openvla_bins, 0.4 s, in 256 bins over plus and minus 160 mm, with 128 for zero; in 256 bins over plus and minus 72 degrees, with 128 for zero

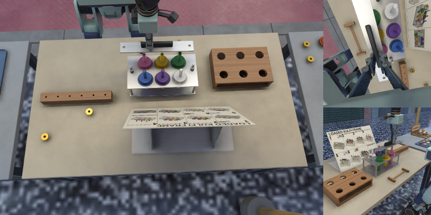R -45 -241 917, -1 32 95, 3 95 -31, 11. Base. Camera 1022, 1 -32 -95

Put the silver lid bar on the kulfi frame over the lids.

141 163 122 128 128 128 12 128 128 128
